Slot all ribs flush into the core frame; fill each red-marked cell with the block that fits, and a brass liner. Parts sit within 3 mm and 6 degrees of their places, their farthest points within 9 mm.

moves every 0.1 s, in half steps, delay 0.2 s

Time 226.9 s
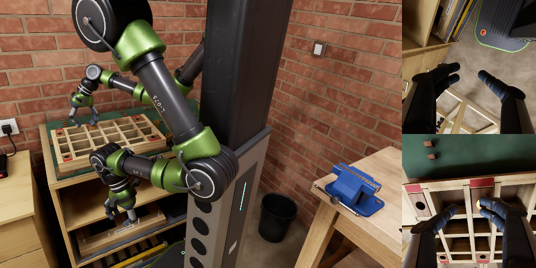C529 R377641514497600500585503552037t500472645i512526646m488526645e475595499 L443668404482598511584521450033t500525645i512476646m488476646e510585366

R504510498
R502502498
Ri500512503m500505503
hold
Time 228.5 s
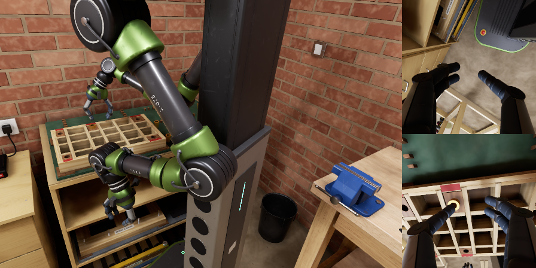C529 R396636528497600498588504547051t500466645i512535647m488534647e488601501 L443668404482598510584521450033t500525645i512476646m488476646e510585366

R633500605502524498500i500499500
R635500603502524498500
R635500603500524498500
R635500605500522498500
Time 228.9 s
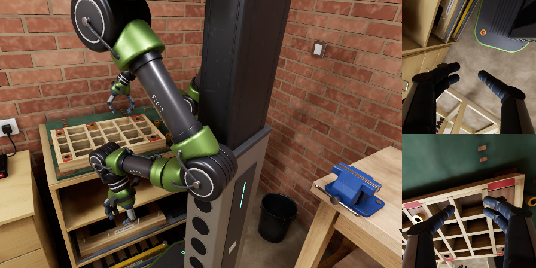C529 R420636548497600499594503534050t500466645i512534647m488534647e500605502 L443668404482598510584521450033t500525645i512476646m488476646e510585366

R635500605502524498500
R633500605502524498500
R633500603502524498500
R633498605502524498500
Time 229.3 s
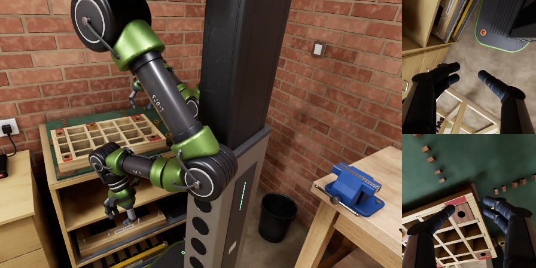C529 R439636563497600499597503523050t500466645i512534647m488534647e508606503 L443668404482598510584521450033t500525645i512476646m488476646e510585366

R633498605500524498500
R633498605500524498500
R633500605500522496500
R635500605502522496500
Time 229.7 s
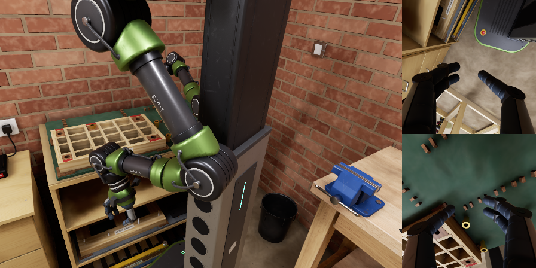C529 R462636582498600499600502508050t500466645i512533647m488534647e513606507 L443668404482598510584521450033t500525645i512476646m488476646e510585366

R633500603502522496500
R633498605502524498500
R633500603502524498500
R633504603502520498500
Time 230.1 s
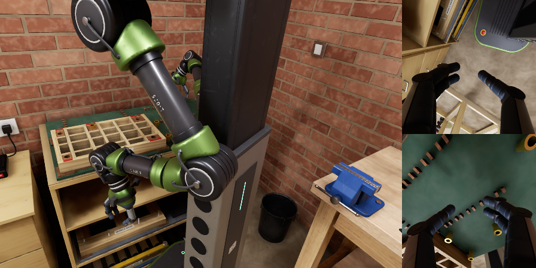C529 R484636600499600499600501495050t500466645i512533647m488533647e517604516 L443668404482598510584521450033t500525645i512476646m488476646e510585366

R626518596502516498500
R611532585500512498500
R579548560
R545554534
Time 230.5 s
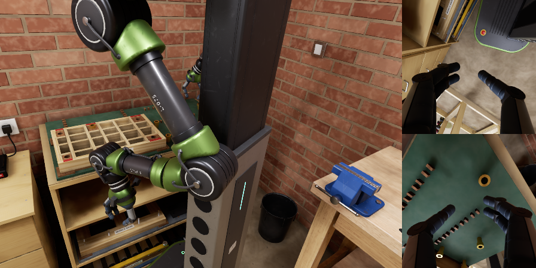C529 R502638614499600499599501487050t500466645i512533647m488533647e522599527 L443668404482598510584521450033t500525645i512476646m488476646e510585366

R519540512
hold
hold
hold
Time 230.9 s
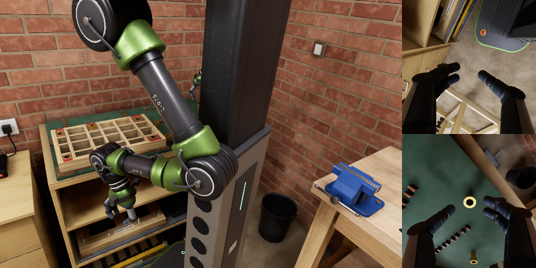C529 R508646618500600499599500485050t500466645i512533647m488533647e524597530 L443668404482598510584521450033t500525645i512476646m488476646e510585366

hold
hold
hold
R498498496
R496496496
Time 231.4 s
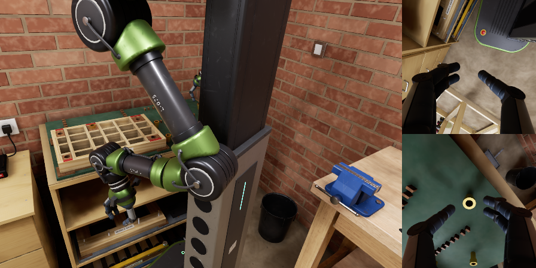C529 R508646618500600499599500485050t500466645i512533647m488533647e524597530 L443668404482598510584521450033t500525645i512476646m488476646e510585366

hold
hold
hold
R500500498t500501500i500499500m500499500
R500508496t500505500i500495500m500495500
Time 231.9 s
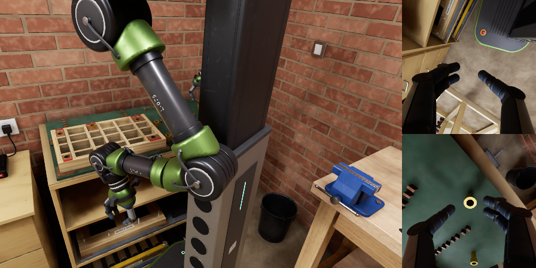C529 R507646618500600499599500485050t500466645i512533647m488533647e524598530 L443668404482598510584521450033t500525645i512476646m488476646e510585366

R500518496
R500526494t500505500i500495500m500495500
R500528496t500505500i500495500m500495500
R500524496t500505500i500495500m500495500
R500518498t500505500i500495500m500495500
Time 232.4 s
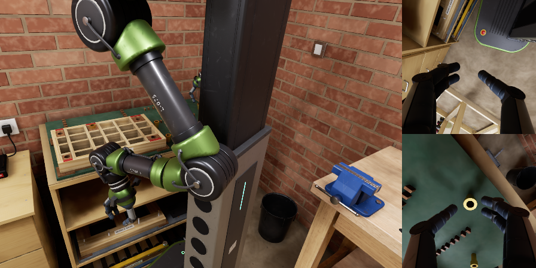C529 R507649618500600499599500485040t500471645i512529647m488529647e524598529 L443668404482598510584521450033t500525645i512476646m488476646e510585366

R500510498t500505500i500495500m500495500
Rt500505500i500495500m500495500
Rt500505500i500495500m500495500
Rt500505500i500495500m500495500
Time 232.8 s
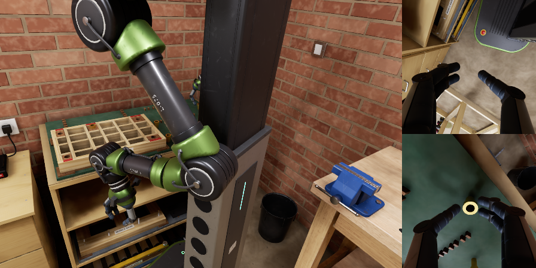C529 R507652618500600499599500485028t500477645i512523647m488523647e524598529 L443668404482598510584521450033t500525645i512476646m488476646e510585366

Rt500505500i500495500m500495500
Rt500500501i500495500m500495500
Rt500506497i500495498m500495498
Rt500520491i500486494m500486494
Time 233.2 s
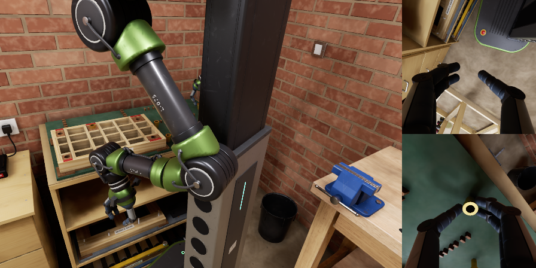C529 R507652618500600499599500485020t500481646i512518647m488518647e524598529 L443668404482598510584521450033t500525645i512476646m488476646e510585366

Rt500531482i500478489m500478489
R500496498t500532481i500476488m500475488
R500484498t500529483i500475488
R500466496t500527485i500474488
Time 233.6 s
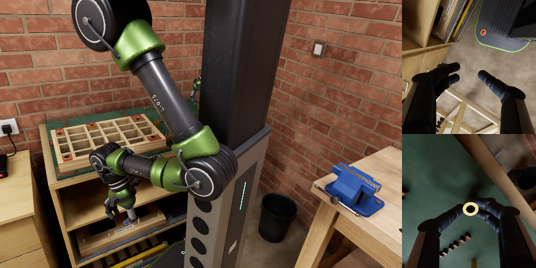C529 R507652618500600499599500485014t500486643i512517646m488517646e524598529 L443668404482598510584521450033t500525645i512476646m488476646e510585366

R493436493
R485412483
R458402459
R430408434
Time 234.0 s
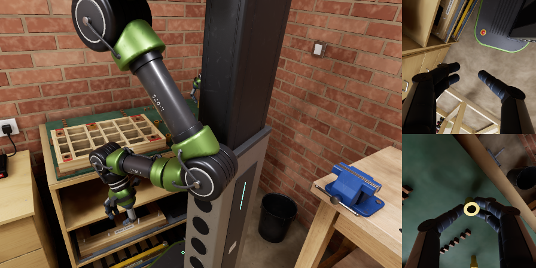C529 R507646617500600500599500485014t500486643i512517646m488517646e524598529 L443668404482598510584521450033t500525645i512476646m488476646e510585366

R404434410
R391460397
R384482389500500498500
R382492389
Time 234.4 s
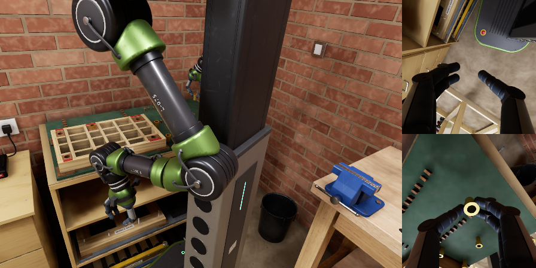C529 R493632605500600500599500485014t500486643i512517646m488517646e520602521 L443668404482598510584521450033t500525645i512476646m488476646e510585366

R380498388
R380498388
R380500386498500500500t500526486i500473487m500475488
R380498388
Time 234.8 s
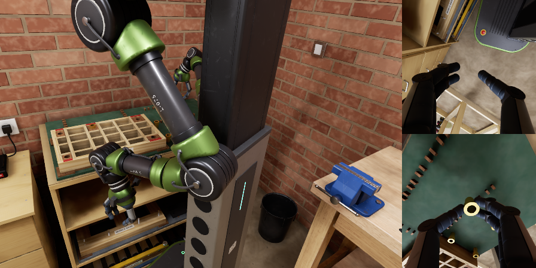C529 R476632590501600500599499485014t500486643i512517646m488517646e516606508 L443668404482598510584521450033t500525645i512476646m488476646e510585366

R380498388
R380498388
R380500388
R382500387500500500500
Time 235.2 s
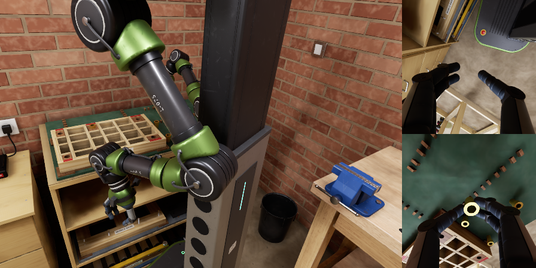C529 R455632570502600500599498485014t500486643i512517646m488517646e514608500 L443668404482598510584521450033t500525645i512476646m488476646e510585366

R387506393
R395512400
R421526424
R448534450
